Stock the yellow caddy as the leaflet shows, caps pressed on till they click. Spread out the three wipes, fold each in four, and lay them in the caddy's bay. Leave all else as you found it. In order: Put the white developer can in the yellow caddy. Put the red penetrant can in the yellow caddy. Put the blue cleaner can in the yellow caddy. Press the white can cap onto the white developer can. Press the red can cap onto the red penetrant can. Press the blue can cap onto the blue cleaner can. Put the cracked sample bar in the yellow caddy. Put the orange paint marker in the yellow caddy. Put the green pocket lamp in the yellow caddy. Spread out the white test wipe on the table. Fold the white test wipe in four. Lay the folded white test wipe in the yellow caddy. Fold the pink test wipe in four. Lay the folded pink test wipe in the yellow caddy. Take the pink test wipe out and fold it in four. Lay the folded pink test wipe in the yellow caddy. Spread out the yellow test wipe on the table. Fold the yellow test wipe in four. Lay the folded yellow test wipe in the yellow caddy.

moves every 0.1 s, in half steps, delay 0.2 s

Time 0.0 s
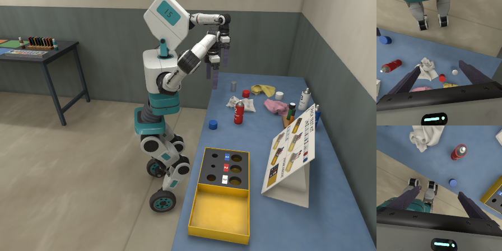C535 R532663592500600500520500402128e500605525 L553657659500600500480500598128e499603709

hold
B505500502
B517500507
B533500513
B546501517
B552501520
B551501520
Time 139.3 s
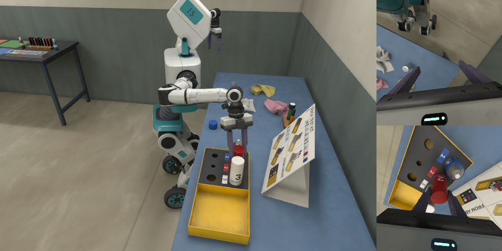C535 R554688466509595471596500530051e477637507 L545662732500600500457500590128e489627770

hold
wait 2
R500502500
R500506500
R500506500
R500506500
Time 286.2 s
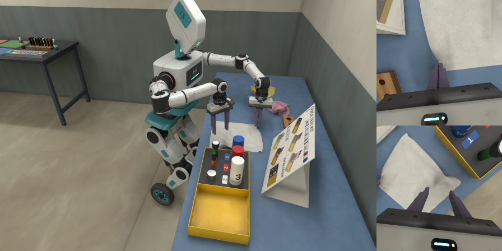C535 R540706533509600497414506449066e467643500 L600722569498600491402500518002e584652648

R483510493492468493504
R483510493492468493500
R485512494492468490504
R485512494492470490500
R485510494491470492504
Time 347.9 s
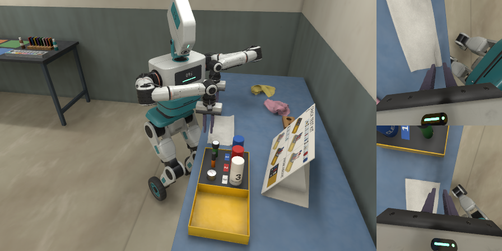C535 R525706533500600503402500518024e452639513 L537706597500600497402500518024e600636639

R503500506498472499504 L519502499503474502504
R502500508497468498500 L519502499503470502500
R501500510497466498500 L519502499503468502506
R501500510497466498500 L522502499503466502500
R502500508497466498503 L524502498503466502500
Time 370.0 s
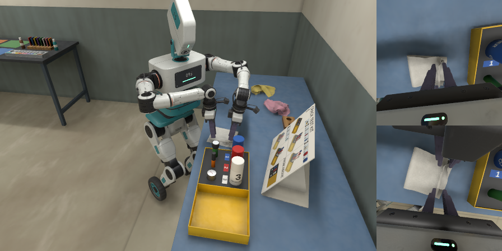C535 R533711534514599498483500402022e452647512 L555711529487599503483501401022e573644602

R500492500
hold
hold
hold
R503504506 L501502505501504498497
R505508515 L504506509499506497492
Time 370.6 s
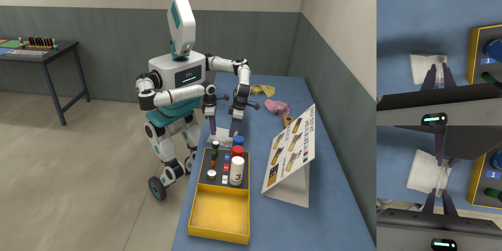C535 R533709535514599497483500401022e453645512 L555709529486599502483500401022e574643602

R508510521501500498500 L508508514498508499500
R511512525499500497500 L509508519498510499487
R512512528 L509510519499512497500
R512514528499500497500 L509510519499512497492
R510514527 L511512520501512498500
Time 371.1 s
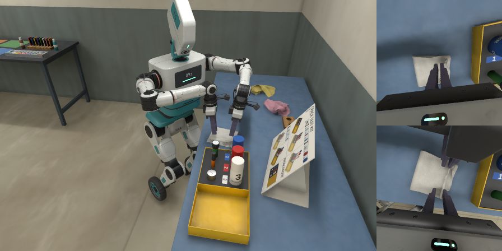C535 R535711540515599497483500401022e456646513 L557711533488599503475499403007e578643606

R510514527 L509512519501510498500
R511514525501500498500 L508512514501508498500
R509514524 L505514507500506500500
R507514516 L502516504
R504514509498500499500 L500516500
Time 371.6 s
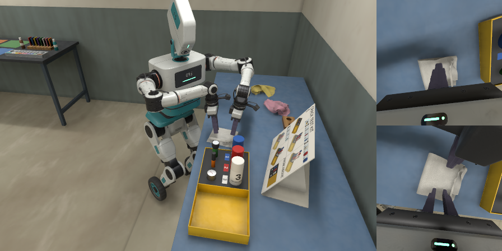C535 R538715547516599497483500401022e460648513 L559714537490599504467500406000e582643608

R502516504 L499516497
R499516502 L499514497
R500514500 L499512497
R500514500
R500514500 L500502500
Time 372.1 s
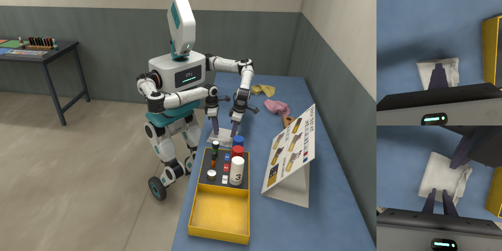C535 R539719549517599497483500401022e462650514 L559718537490599504466500406000e582646608

R500514500
R500512500
R500508500
hold
hold
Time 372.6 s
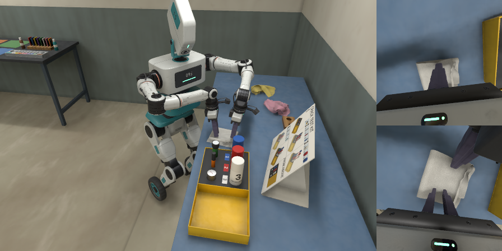C535 R539722549517598497483500401022e462652514 L559718537490599504466500406000e582646608

L499502497
L498502492
L495502488
L495502485
L495502485
L496502486
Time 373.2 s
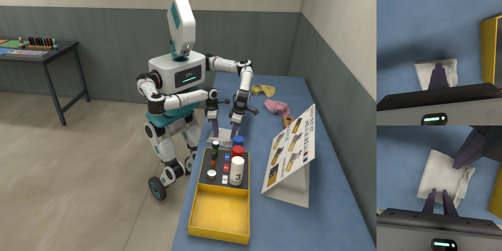C535 R539722549517598497483500401022e462652514 L559719535490599504466500406000e580647606

L496502486
L497502485
L497502485
L495504485
L495504488
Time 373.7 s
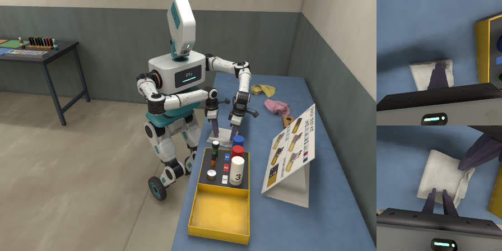C535 R539722549517598497483500401022e462652514 L558719531489599504466500406000e576648602

L495506488
L497506489499500497500
L495506488
L495504488
L497506489
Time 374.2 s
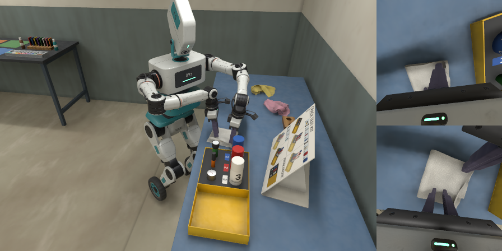C535 R539722549517598497483500401022e462652514 L556721528491599504466500406000e572649600

L497506489
L497506489
L495504488
L497502489
L498496492
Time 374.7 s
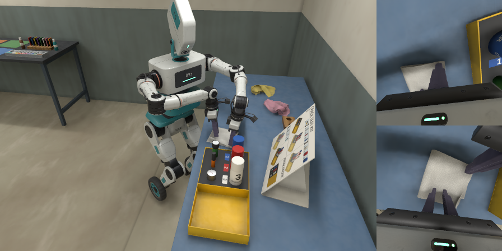C535 R539722549517598497483500401022e462652514 L555722525491599504466500406000e568651597

L497488494
L500478496
L501472498
L500468500
L500468500
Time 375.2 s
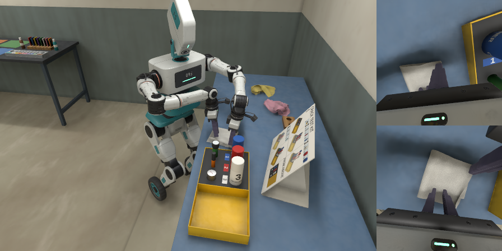C535 R539722549517598497483500401022e462652514 L555718523491600504466500406000e566649596

L500474500
L500484500
L500494500
L500498500
hold
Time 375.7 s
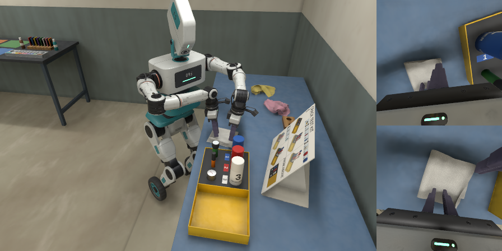C535 R539722549517598497483500401022e462652514 L555712523491600503466500406000e565646596

hold
L505496507500502500500
L513490517500504500500
L523482527499508502500
L530476536499510502500
L535472543502512501500
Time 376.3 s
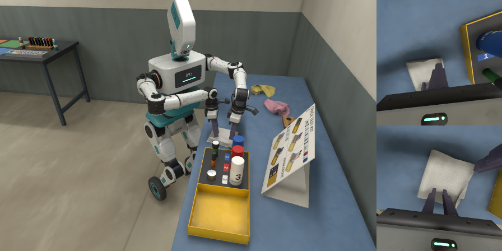C535 R539722549517598497483500401022e462652514 L557710526491600504464500407000e570644599

L536470549502512501500
L536468549500512500500
L538470550500514500510
L536472553499518497507
L536476558498520496512
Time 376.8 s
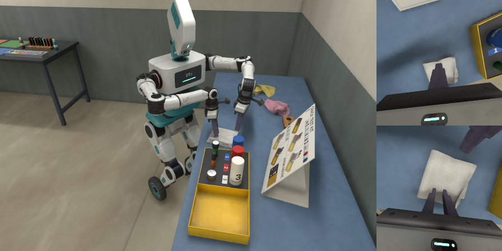C535 R539722549517598497483500401022e462652514 L566702538491600504453499412000e583639611

R500496500 L537476563498522496500
R501490498 L538478566497524494509
R501480498 L536480565495526493500e536480570
R500474500 L533480566495526493506
R499474502 L533480566496526495500
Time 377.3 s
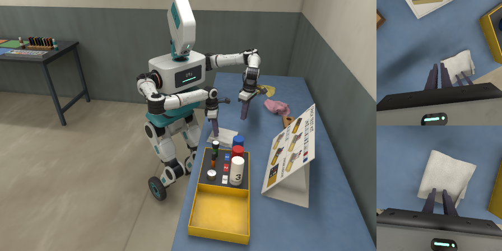C535 R539721549517599497483500401022e462650514 L577696555497600501436499423019e595634630

R500476500 L533480566496526495506
R500480500 L528482567496526495500
R500486500500500500503 L521484568496526495500
R505492503502502501500 L512486572496528495500
R510496506502504504508 L505490575497528498504
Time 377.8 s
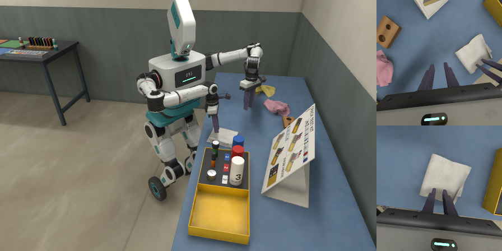C535 R539715549517598497483500401022e462648514 L585690574502600496419499442031e602633651

R517498510500508507500 L501490577498528499500
R524498514502512508505 L497490577498530499503
R527498518502512508500 L495492576498530499500
R525498517502510508505 L497492577498530499500
R525496517504512509500 L496492579497530501500
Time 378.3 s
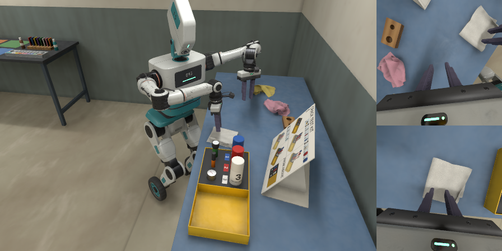C535 R543714551512599498476501403035e470647518 L586687594503599490406500467038e604638673

R525496517503512511505 L495492576497528501504
R527498518502512508500 L496492570498526499500
R524500514502510508500 L497494561498524499500
R517506510501508505500 L496496542500516500500
R510512506501504503500 L499498525502510501500
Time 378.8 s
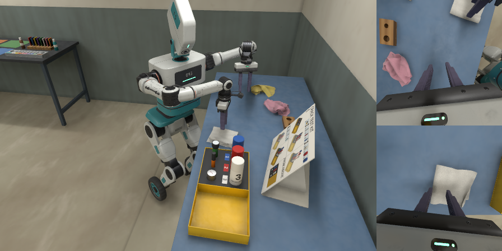C535 R550713556502600500465500406045e482646524 L584685615501599486400500493042e600645694

R503518502
R500518500
R500514500 L500500500
R500508500
R500504500
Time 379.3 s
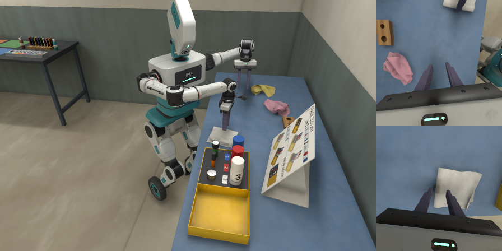C535 R552716557500600500463500407045e484648525 L584685619500599486400500500042e600647696

hold
hold
hold
R500502500
R500506500
R502510501
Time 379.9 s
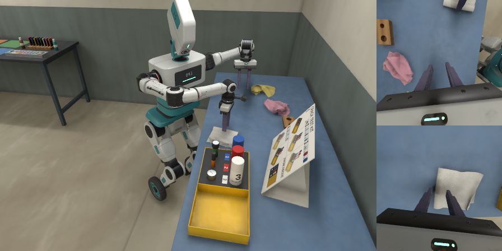C535 R552717557500600500463500407045e484649525 L584685620500599486400500500042e600647696

R502512501
R502512501
R502512501
R502512501
R502512501
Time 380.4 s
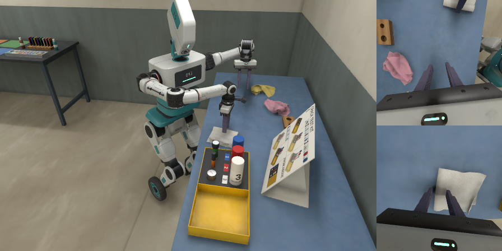C535 R552720558500600500463500407045e484650526 L584685620500599486400500500042e600647696

R499512502
R499512502
R502508501
R502506501
hold
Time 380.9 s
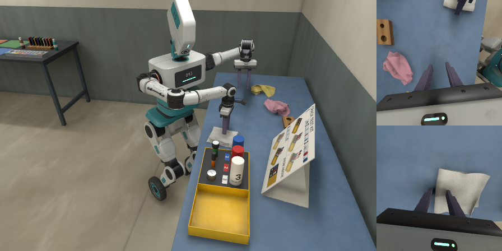C535 R552723558500600500463500407045e485652526 L584685620500599486400500500042e600647696

hold
R500504500500500500488
hold
hold
hold
hold
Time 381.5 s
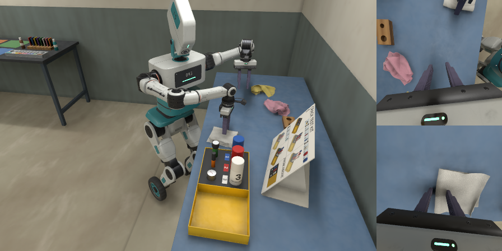C535 R552723558500600499463499407037e485651526 L584685620500599486400500500042e600647696

hold
R500504500502500501490
R500504500502500501490
R501504503501500498497
hold
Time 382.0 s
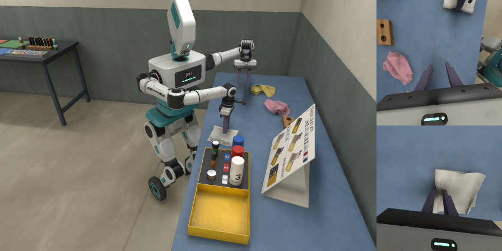C535 R552723558500600500463499407023e485652526 L584685620500599486400500500042e600647696

hold
R499504502502500501500
hold
hold
R500504500500500500490
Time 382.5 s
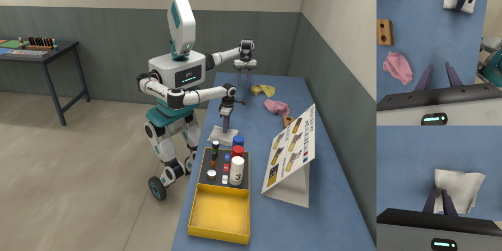C535 R552723558500600500463500407021e485652526 L584685620500599486400500500042e600647696

hold
R500504500500500500496
hold
R500504500502500501494
hold
hold
